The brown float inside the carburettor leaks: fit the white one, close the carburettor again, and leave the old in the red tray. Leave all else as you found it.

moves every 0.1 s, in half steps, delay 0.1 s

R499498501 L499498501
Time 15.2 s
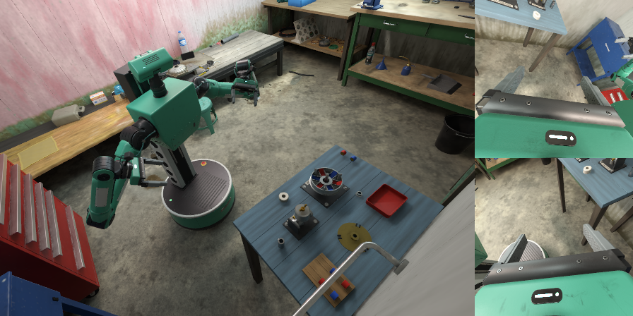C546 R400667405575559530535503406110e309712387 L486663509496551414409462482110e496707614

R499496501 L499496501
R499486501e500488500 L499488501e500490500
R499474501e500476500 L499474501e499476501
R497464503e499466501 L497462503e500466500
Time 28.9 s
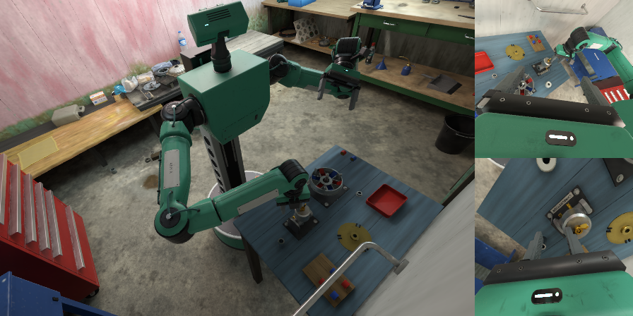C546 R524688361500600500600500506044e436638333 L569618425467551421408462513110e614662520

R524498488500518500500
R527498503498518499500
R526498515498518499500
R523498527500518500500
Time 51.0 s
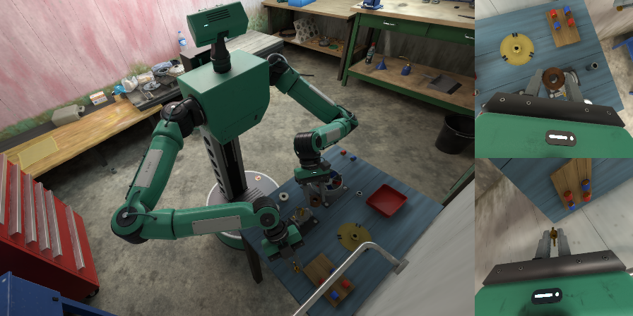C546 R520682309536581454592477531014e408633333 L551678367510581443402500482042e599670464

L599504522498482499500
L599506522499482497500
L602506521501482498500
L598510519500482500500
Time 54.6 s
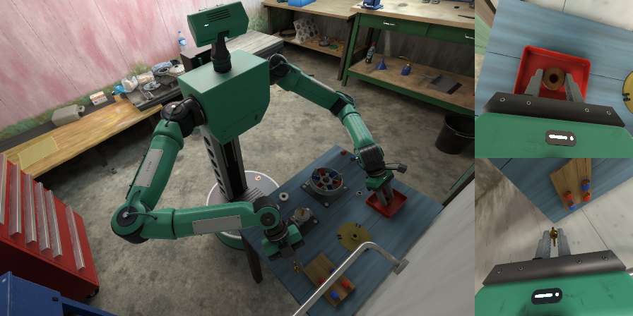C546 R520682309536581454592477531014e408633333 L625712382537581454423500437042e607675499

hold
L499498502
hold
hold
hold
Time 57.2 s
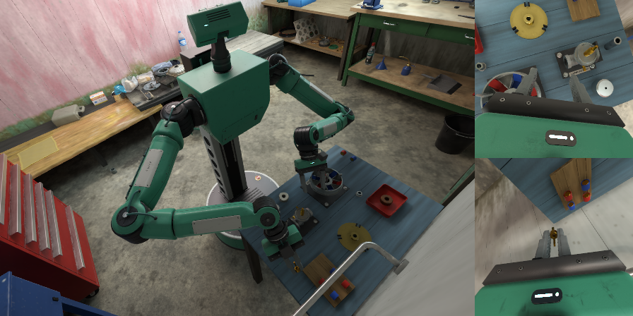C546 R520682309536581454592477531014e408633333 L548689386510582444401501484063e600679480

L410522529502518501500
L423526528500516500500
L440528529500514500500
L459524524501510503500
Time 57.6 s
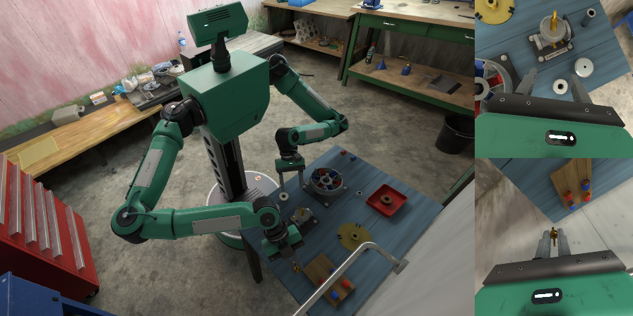C546 R520682309536581454592477531014e408633333 L528694392503583444400501496063e593684475

L478516517499506502500
L492510510
L498502504
hold
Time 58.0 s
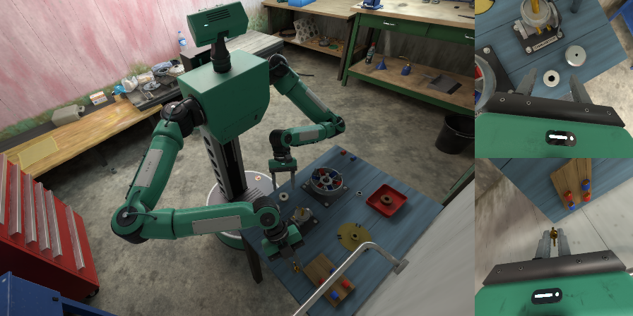C546 R520682309536581454592477531014e408633333 L522698396499583444400500501063e591687477

hold
L501506503
L502514501
L500526500
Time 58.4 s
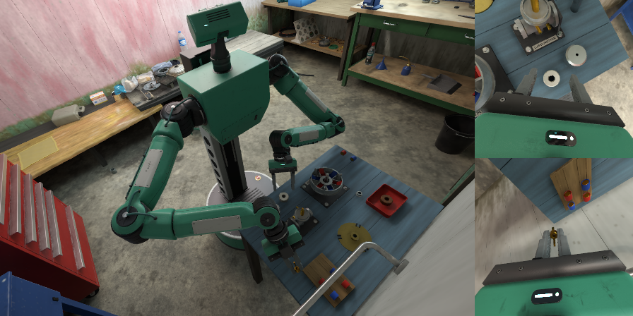C546 R520682309536581454592477531014e408633333 L523700395500583444400500501063e591688478

L498536499500500500497
L500542500e501506513
L500540500500500500497e503504514
L500534500e498506514
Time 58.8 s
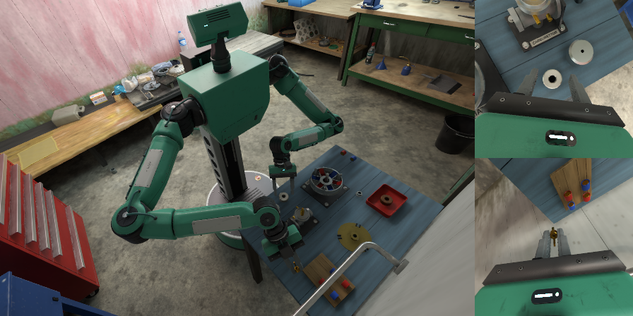C546 R520682309536581454592477531014e408633333 L522707395500583444400500501057e591689480

L501528503500500500497
L500518504
L499510502
L499504502
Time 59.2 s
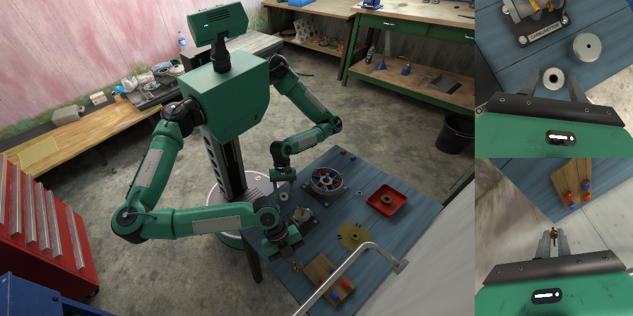C546 R520682309536581454592477531014e408633333 L522713395499583444400500501054e590691483

hold
hold
L499498502500500500497
hold
hold
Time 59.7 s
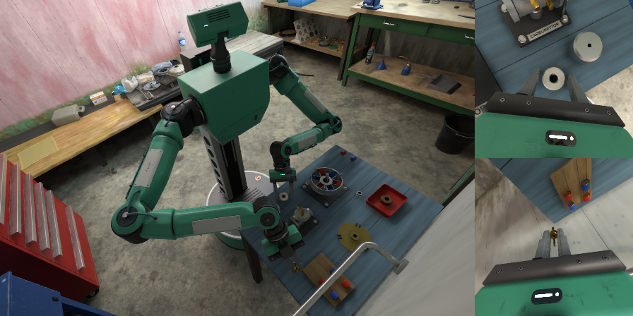C546 R520682309536581454592477531014e408633333 L522713395499583445400500501051e590691483

L501498503500500500497
hold
L499498502500500500497
hold
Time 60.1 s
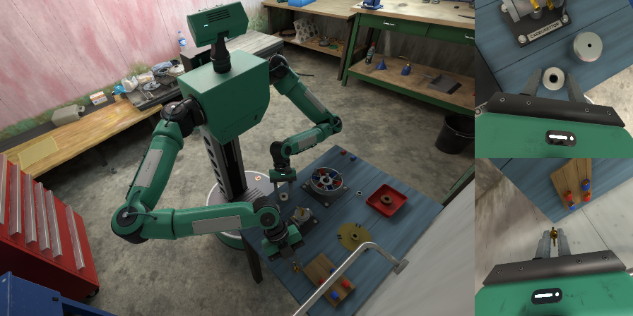C546 R520682309536581454592477531014e408633333 L522713395499583445400500501045e590691483

L499498502500500500497
hold
L502498501498500499497
hold
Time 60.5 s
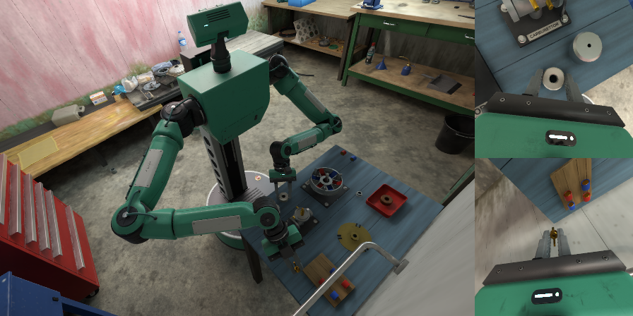C546 R520682309536581454592477531014e408633333 L522713395499583445400500501043e590691483

hold
L498500504
hold
hold
hold
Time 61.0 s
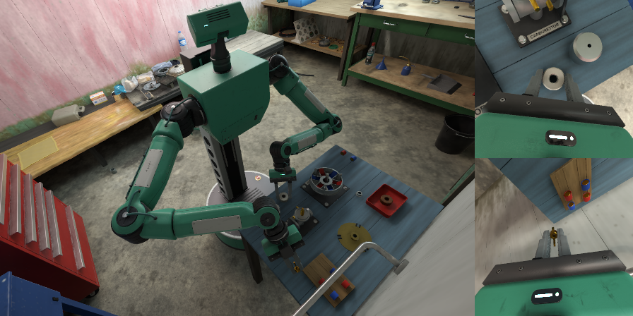C546 R520682309536581454592477531014e408633333 L522713395500583444400500501042e590691483

L500490500
L500476500
L502454494
L505434489500498500500
L507418477500496500500
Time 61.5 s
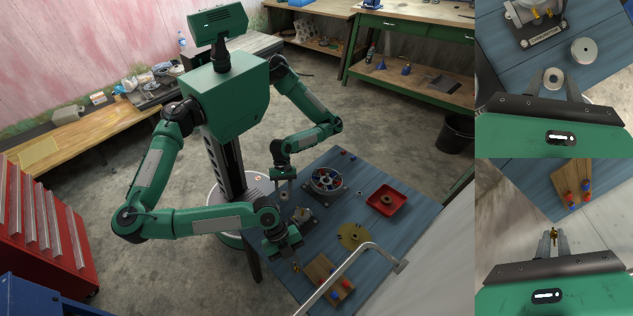C546 R520682309536581454592477531014e408633333 L523706394500583444400500501042e591688478

L513410464500494500500
L520410452500494500500
L525420441500494500500
L529436430500494500500
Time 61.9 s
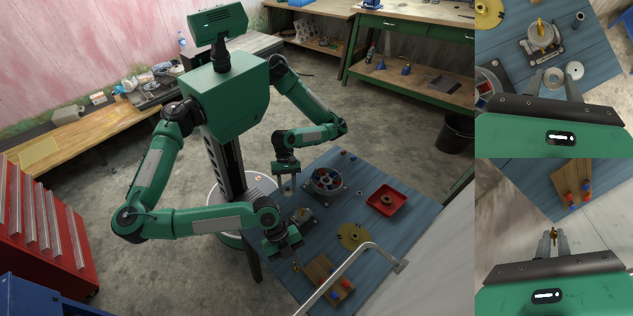C546 R520682309536581454592477531014e408633333 L526687384502583444400500497042e591680464

L533452425500496500500
L533474431500496500500
L528492443500496500500
L520504463
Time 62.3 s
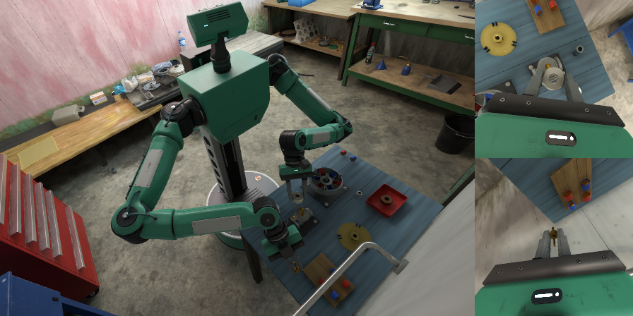C546 R520682309536581454592477531014e408633333 L533679368504584445400500493042e590674455

L512508481497498501500
L507506494
hold
hold
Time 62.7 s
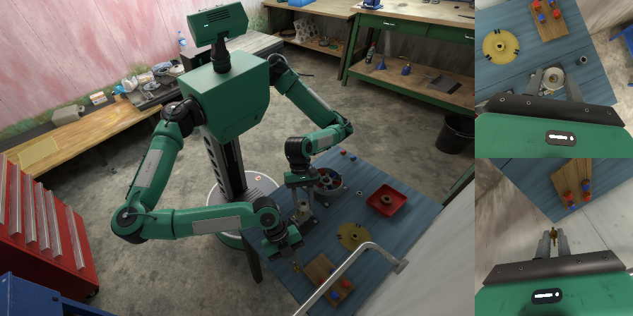C546 R520682309536581454592477531014e408633333 L536681364504583445400500492042e590674455

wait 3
L500498504
hold
hold
L501502503
L501506503
L501514503
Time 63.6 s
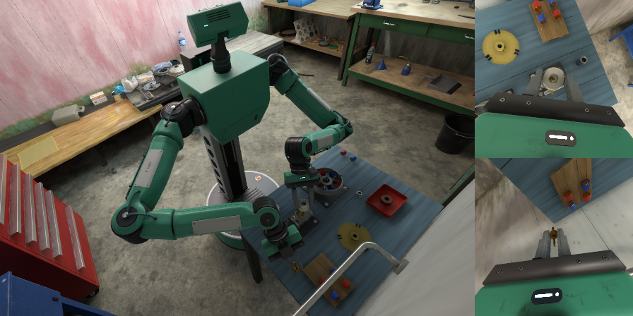C546 R520682309536581454592477531014e408633333 L536681364504583445400500492042e590675456

L500520504
L498528504
L499534502
L501534503
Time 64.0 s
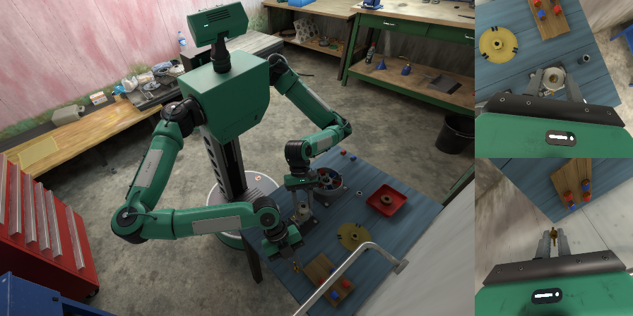C546 R520682309536581454592477531014e408633333 L536687364504583445400500492042e590677458

L501532503
L501524503
L501518503
L501510503
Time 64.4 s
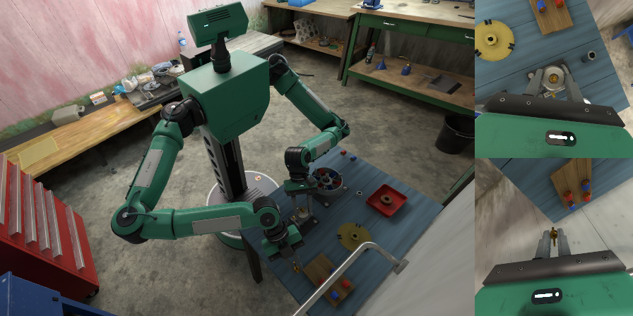C546 R520682309536581454592477531014e408633333 L536693364504583445400500492042e589679460

L501504503
hold
L498500504
hold
hold
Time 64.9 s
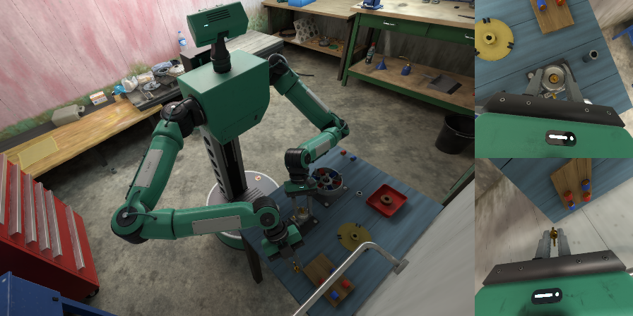C546 R520682309536581454592477531014e408633333 L536695364505583445400500492042e589680461

L499500502500500500513
hold
hold
hold
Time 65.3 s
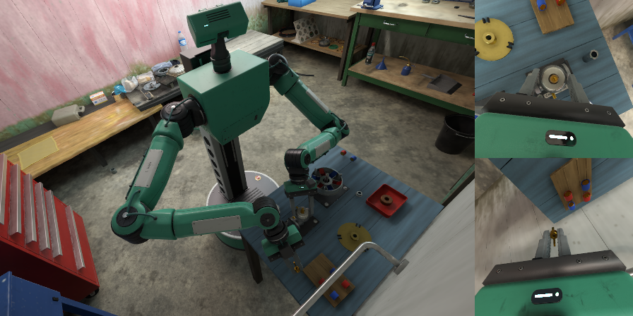C546 R520682309536581454592477531014e408633333 L536695364505583445400500492055e589680461

hold
L500492504
L500482504
L496468505
L487456510500502500500
L471452518500506500500
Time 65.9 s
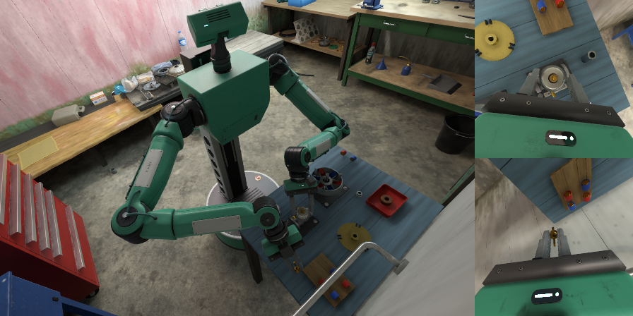C546 R520682309536581454592477531014e408633333 L535690364504583445400500492055e589678458

L456458527498510499525
L439474537498512499500
L429496544500512500500
L429520544500512500500
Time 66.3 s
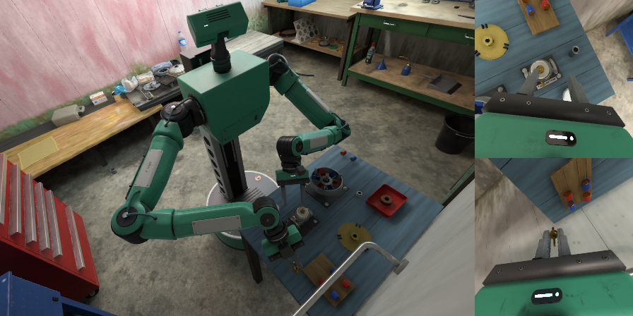C546 R520682309536581454592477531014e408633333 L526683369501583444400500499055e588677455

L435540540500512500500
L449550533499512502500
L464552524499510502500
L481540514498506499500
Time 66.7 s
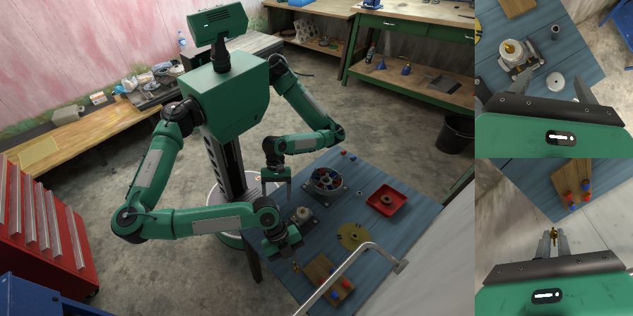C546 R520682309536581454592477531014e408633333 L511692378495583444400500509080e583684458

L491526507498504499500
L496512505
hold
L501498503
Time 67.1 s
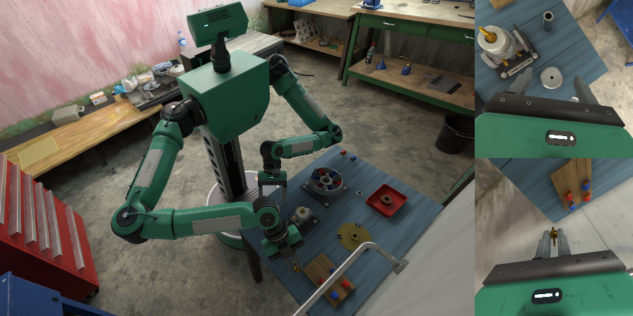C546 R520682309536581454592477531014e408633333 L509698379494582443401501511080e583686460

hold
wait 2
L500506500
L500514500
L500526500
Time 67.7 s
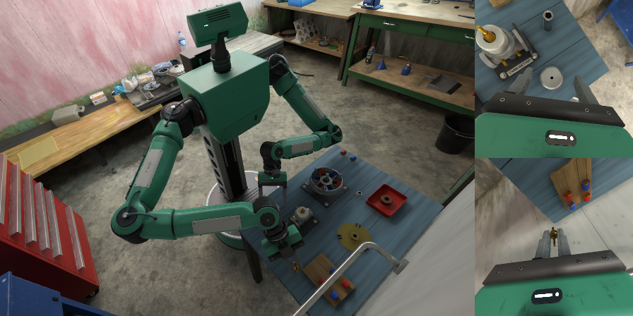C546 R520682309536581454592477531014e408633333 L509699379494582443401500511080e583686460

L501534498500502500494
L501540498
L503542499500500500495
L501534503
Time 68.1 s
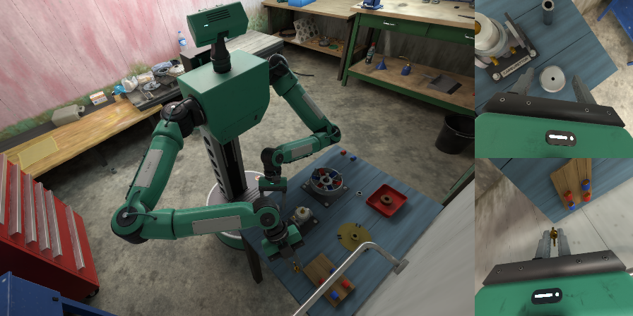C546 R520682309536581454592477531014e408633333 L509707378494582444401500512070e582688463

L499528502
L499518502
L499510502
L501504503
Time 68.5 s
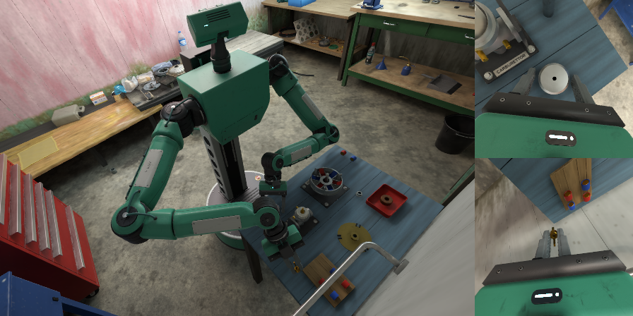C546 R520682309536581454592477531014e408633333 L509713378494582444401500512070e582690466

hold
hold
L499496502500500500460
L499496502500500500460
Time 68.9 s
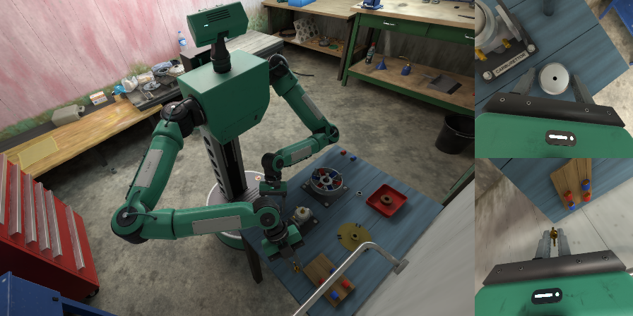C546 R520682309536581454592477531014e408633333 L509713378494583444401500512058e582691466

L501498503500500500460
L501498503500500500490
L499498502499500502490
L499498502499500502490
hold
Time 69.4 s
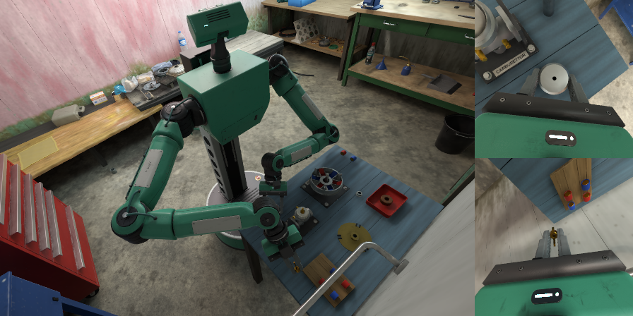C546 R520682309536581454592477531014e408633333 L509713378493582444401500512054e582691466

hold
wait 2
L501490503
L501476503500498500500
L504456502500496500500
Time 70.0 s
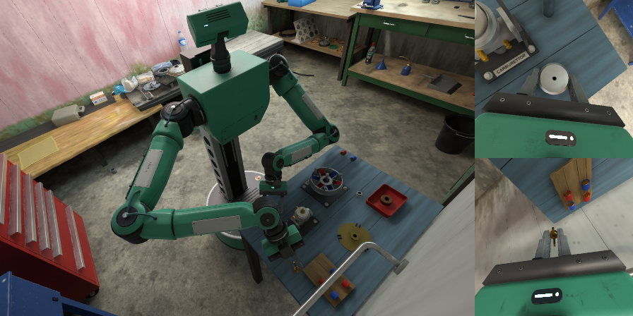C546 R520682309536581454592477531014e408633333 L509712378493582444401500511054e582690466

L507436499500494500500
L518418492498492499500
L527410487500490500500
L538410481500490500500
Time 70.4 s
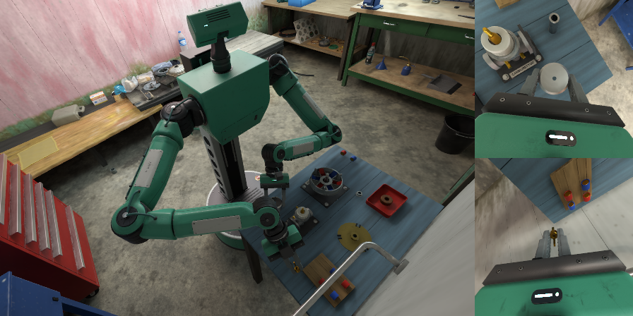C546 R520682309536581454592477531014e408633333 L513694376497582443400500505054e583684458

L549418475501490498500
L563436470501488498500
L569452466500488500500
L566474467499490502500
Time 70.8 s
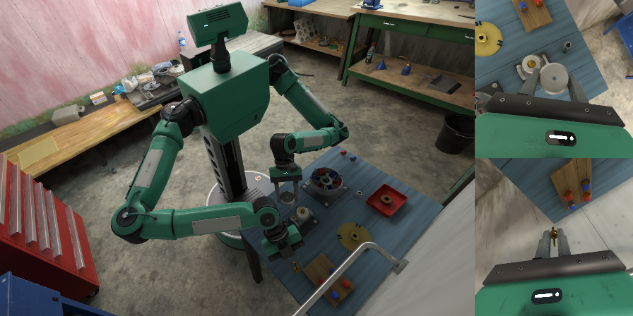C546 R520682309536581454592477531014e408633333 L526680369502583444400500497054e587676454

L558492470498492499500
L540504482498494499500
L525508491
L510506498
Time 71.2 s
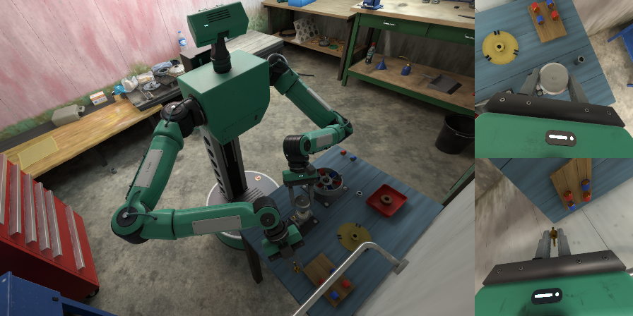C546 R520682309536581454592477531014e408633333 L535680364504582444400500492054e590674455

hold
hold
L501498503
hold
L501500503
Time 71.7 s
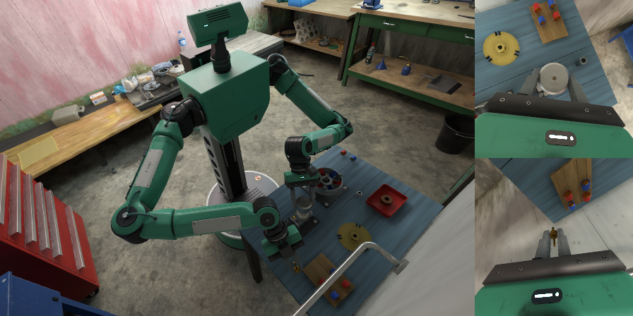C546 R520682309536581454592477531014e408633333 L536680364504582443400500492054e590674456

L498504504
L498512504
L501520503
L501526503
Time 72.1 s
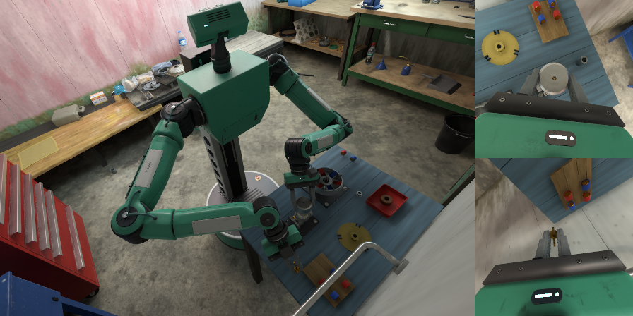C546 R520682309536581454592477531014e408633333 L536682364504582443400500492054e590675456

L500528504
L501528503
L501528503
L500524504
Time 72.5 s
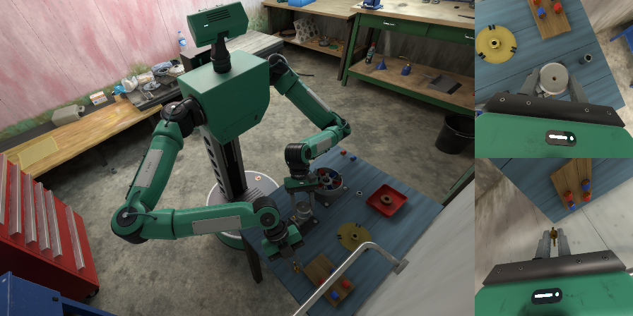C546 R520682309536581454592477531014e408633333 L536689364504582443400500492054e590678459

L499518502
L499514502
L499510502
L500506504
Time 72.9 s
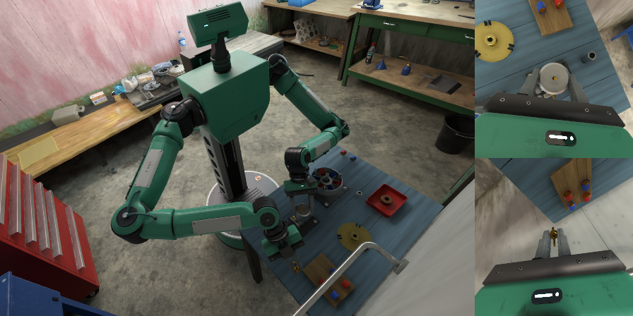C546 R520682309536581454592477531014e408633333 L536693364504582444400500492054e589680461

L500502504
hold
L499500502500498500500
hold
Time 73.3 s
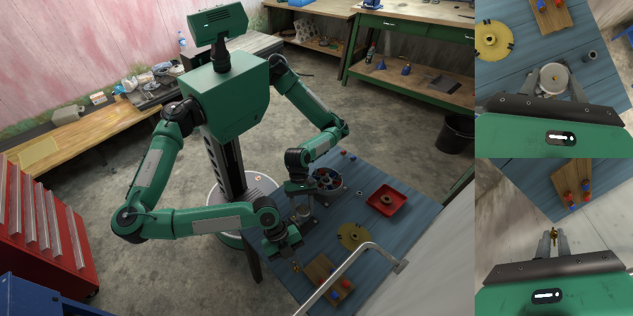C546 R520682309536581454592477531014e408633333 L536694364505582443400500492054e589680461

hold
L501500503500500500518
hold
hold
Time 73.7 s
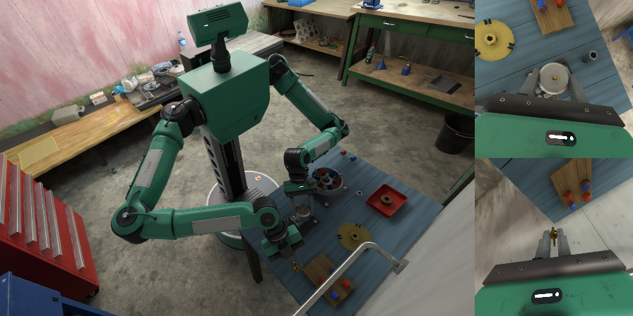C546 R520682309536581454592477531014e408633333 L536694364505582444400501491072e589680461

hold
L499496502
L499490502
L501480503
L506464500500498500500
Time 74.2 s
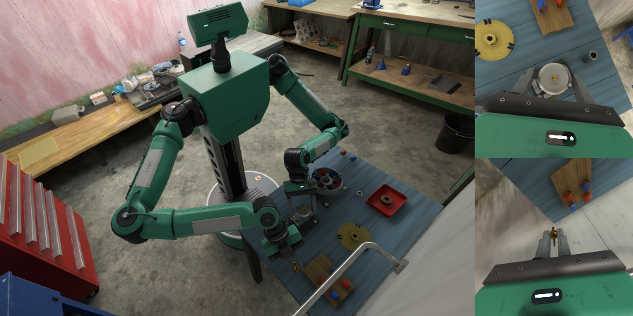C546 R520682309536581454592477531014e408633333 L536693364505582444400500491072e589680460

R500496504 L514450497500496500508
R503492514504500502500 L530438502500492500500
R505488524507500505500 L546434510502488501500
R512484544511500511500 L561438525502486501500
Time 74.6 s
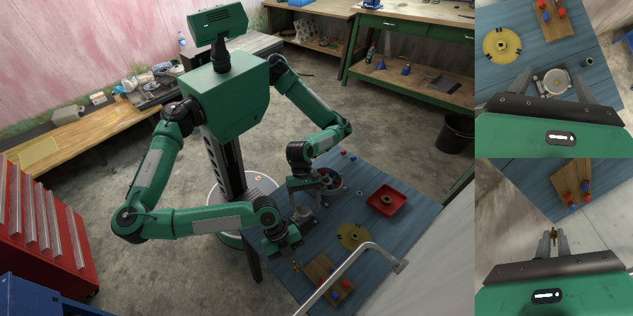C546 R520681311535583456592477531014e409632332 L541682363508583444401500487080e592674458

R518482566516500513500 L573446539502484501500
R523484585521500517500 L577458554500484500500e551468545
R526486598524500521500 L577468565500482500500e560460560
R528490603526500522500 L574476572502482501500e552466567
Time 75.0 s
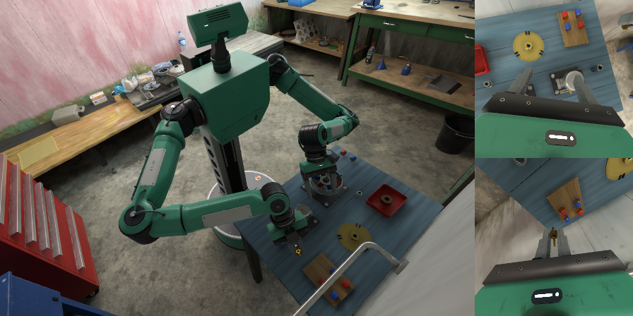C546 R524678323527590465594482529014e417630331 L554672371513583446403500476080e600669464

R528494603526500520500 L570480577502482501500e541482573
R526498600525500519500 L564486581502484501500e532494579
R524502599525500519500 L556492584502484501500
R523504590523500518500 L542496581503484499500
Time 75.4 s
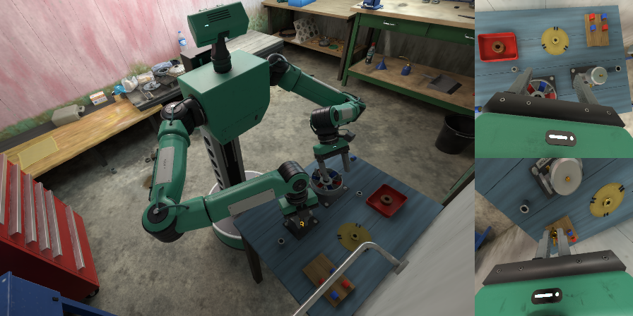C546 R530677346513598484596492526014e434630331 L570668388520584449407500464080e610664480

R519506575520500515500 L529500571503488499500
R512506555513500510500 L516500550500492500500
R506504533508500506500 L505502530500494500500
R501502513 L498500514
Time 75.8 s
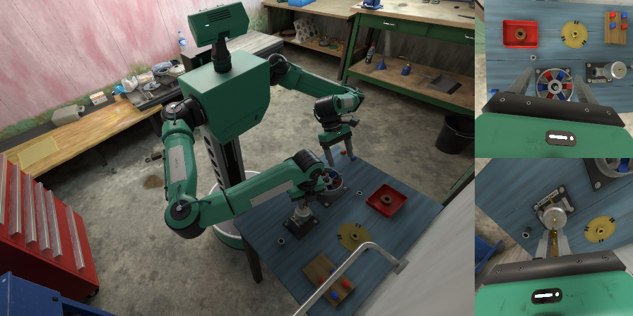C546 R535679363501600499597500525014e448632334 L577668404524584451411500455080e614663496

hold
R497498501
hold
hold
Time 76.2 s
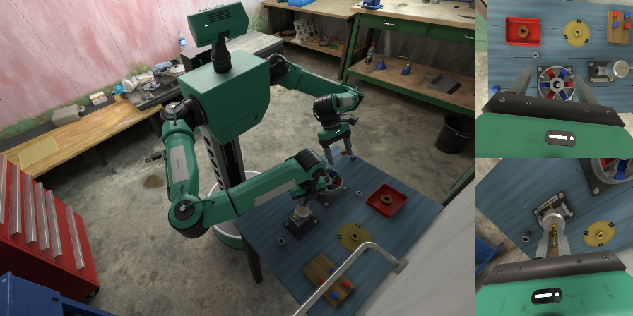C546 R535679364500600500597500525014e448632334 L577668404525584452411500454080e614663497

hold
R496498498
L496498498
hold
R497500501
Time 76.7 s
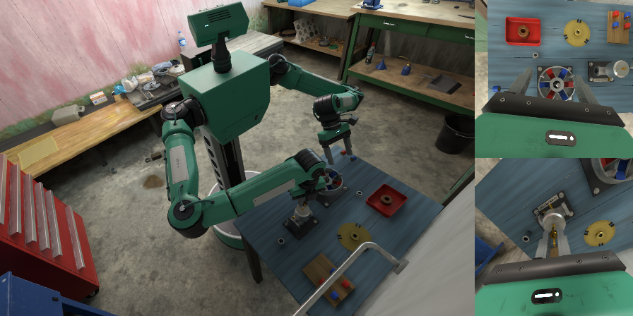C546 R535679364500600500597500525014e448632334 L577668404525584452411500454080e613663496

hold
hold
R497502501
R497506501
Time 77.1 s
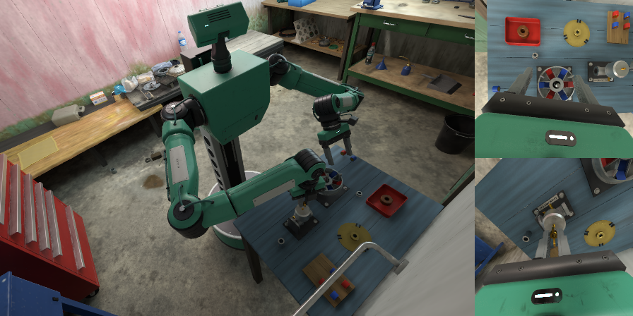C546 R535679364500600500597500525014e448632334 L577668404525584452411500454080e613663496

R497512501
R499518502
R499520502
R499518502
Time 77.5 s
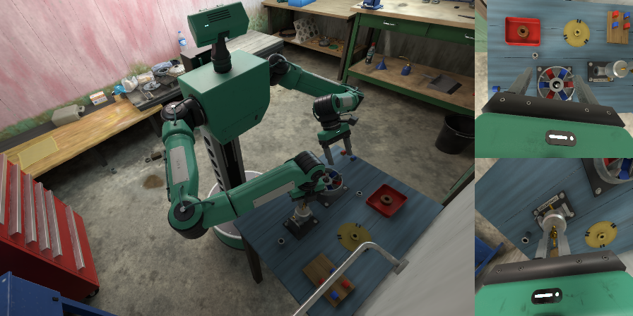C546 R535683364500600500597500525014e448634334 L577668404525584452411500454080e613663496

R497514501
R497512501
R497510501
R498508499
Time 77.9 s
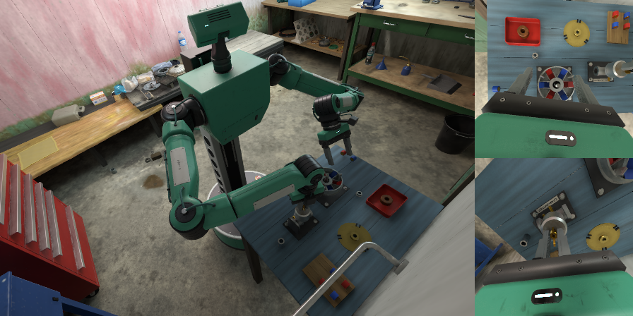C546 R535686364500600500597500525014e447636334 L577668404525584452411500454080e613663496

R500506500
R499502502
hold
hold
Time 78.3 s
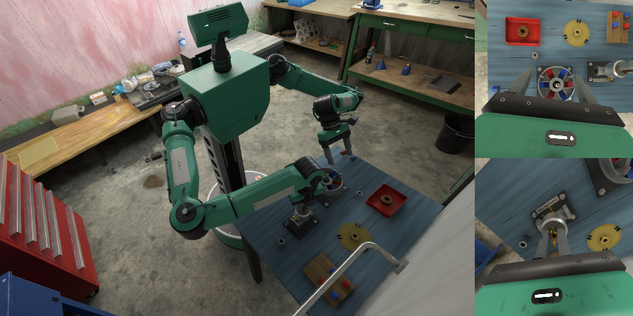C546 R535687364500600500597500525014e447636334 L577668404525584452411500454080e613663496

R497500501500544500500
R497500501500590500500
R497500501499604502500
R499500502499604502500
